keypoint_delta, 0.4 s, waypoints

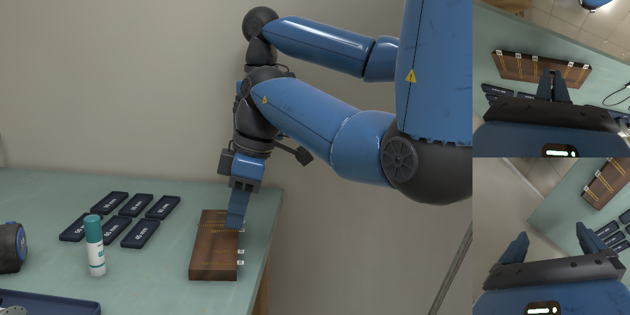R 49 260 908, 0 100 0, -73 0 -68, 94. L -4 339 692, -22 97 1, -5 0 -100, 9. Camera 401, 0 32 95, 100 0 0

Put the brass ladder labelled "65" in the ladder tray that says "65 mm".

R500500500 L437491503498499528517499513
